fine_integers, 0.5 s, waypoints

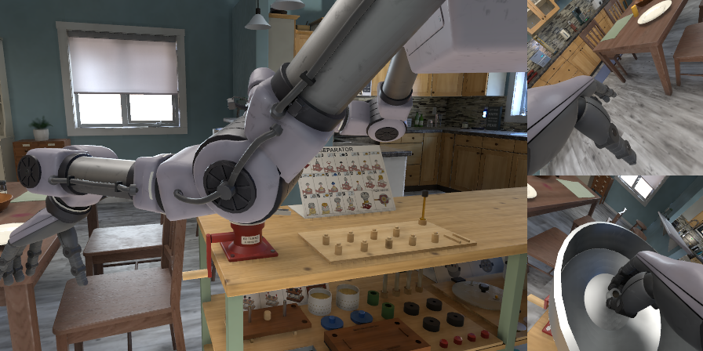R 438 -556 1097, 2 -1 -100, 50 -87 2, 13, tips 13 32 124, 21 59 126, 5 62 125, -12 43 56, -28 40 51. L 641 -27 946, 0 0 -100, -100 0 0, 96, tips 15 12 123, 26 -105 124, 5 -106 125, -16 -106 122, -40 -102 103. Base. Camera 150 468 1241, 22 -96 -19, -97 -23 0
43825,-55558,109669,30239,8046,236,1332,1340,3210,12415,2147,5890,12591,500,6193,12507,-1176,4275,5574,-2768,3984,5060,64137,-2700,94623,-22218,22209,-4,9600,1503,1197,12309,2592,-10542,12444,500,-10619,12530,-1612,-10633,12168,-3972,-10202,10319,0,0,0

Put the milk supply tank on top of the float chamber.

43832,-55484,106899,30130,8021,476,27,1875,6443,10965,1955,3973,11794,500,4594,11722,-1166,4279,5567,-2727,3911,5107,64123,-2704,94614,-22221,22207,-2,9600,1500,1196,12309,2592,-10542,12444,500,-10618,12530,-1612,-10633,12168,-3972,-10201,10319,-6,5,0
